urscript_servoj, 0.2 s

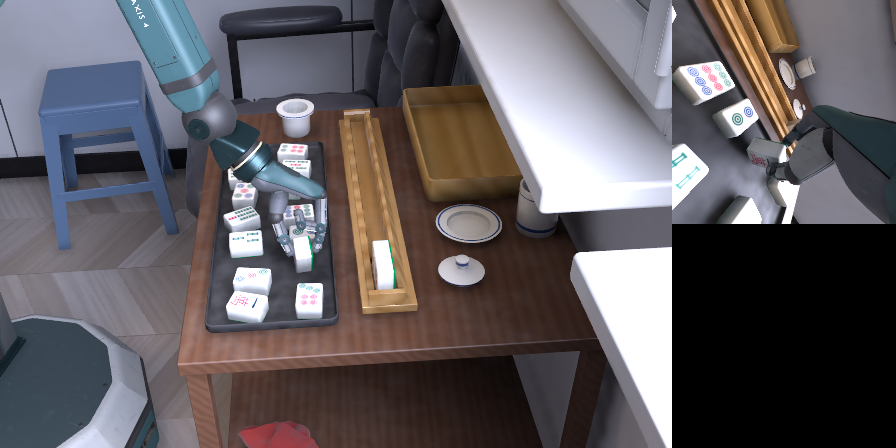R joints 6 72 87 -22 -33, 683 -66 58, 13 -34 -93, 94 34 1, 12, tips 15 26 125, 15 63 126, 7 44 66. Torso joints 734. Camera 930 -972 779, -17 79 -59, 98 19 -3
servoj([0.0965, 1.2653, 1.5148, -0.3805, -0.5721])
rq_move(222)
set_thumb([0.015, 0.026, 0.125])
set_index([0.015, 0.063, 0.126])
set_middle([0.007, 0.044, 0.066])
set_torso([0.734])

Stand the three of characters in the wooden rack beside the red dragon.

servoj([0.0659, 1.3033, 1.5729, -0.6139, -0.8895])
rq_move(255)
set_thumb([0.015, 0.033, 0.123])
set_index([0.016, 0.056, 0.124])
set_middle([0.006, 0.044, 0.066])
